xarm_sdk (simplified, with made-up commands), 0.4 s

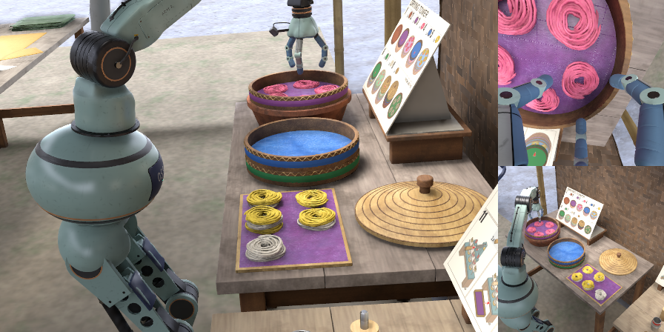R 474 459 164, 0 0 -100, 31 95 0, 89, tips 0 -52 147, 46 26 146, -45 26 147. Base. Camera 387 -1579 690, -5 92 -38, 100 2 -8
arm.set_servo_cartesian([474.0, 459.0, 164.1, -180.0, 0.2, 162.1])
arm.set_gripper_position(530)
arm.move_thumb(0.0, -52.1, 146.5)
arm.move_index(45.6, 26.1, 146.3)
arm.move_middle(-45.2, 26.2, 146.5)
base.move(0.0, 0.0, 0.0)

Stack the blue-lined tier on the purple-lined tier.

arm.set_servo_cartesian([464.3, 412.6, 173.2, -181.1, 0.2, 161.6])
arm.set_gripper_position(338)
arm.move_thumb(0.0, -34.1, 146.6)
arm.move_index(30.7, 17.5, 146.4)
arm.move_middle(-31.0, 17.7, 146.6)
